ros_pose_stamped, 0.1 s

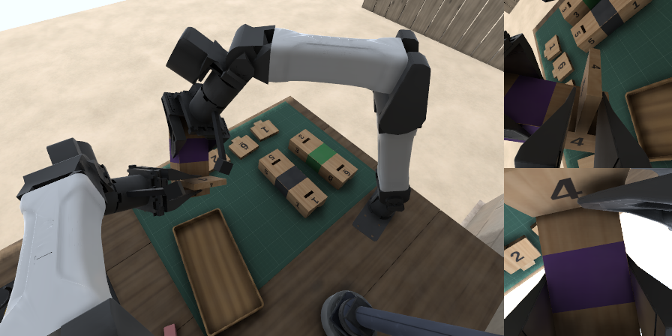R 446 4 1006, 45 34 -82, 24 85 48, 70. L 378 47 1004, -7 -82 -57, -53 52 -67, 26. Camera 132 173 1429, 37 -44 -82, -74 -67 3
right_pose: {position: {x: 0.4461, y: 0.0037, z: 1.0061}, orientation: {x: 0.172, y: 0.939, z: 0.217, w: 0.202}}
right_gripper: {position: 0.0699}
left_pose: {position: {x: 0.3785, y: 0.0470, z: 1.0039}, orientation: {x: 0.230, y: -0.857, z: 0.434, w: 0.158}}
left_gripper: {position: 0.0261}

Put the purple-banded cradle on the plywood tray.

right_pose: {position: {x: 0.4461, y: 0.0027, z: 1.0056}, orientation: {x: 0.173, y: 0.940, z: 0.214, w: 0.203}}
right_gripper: {position: 0.0592}
left_pose: {position: {x: 0.3784, y: 0.0470, z: 1.0029}, orientation: {x: 0.231, y: -0.857, z: 0.433, w: 0.158}}
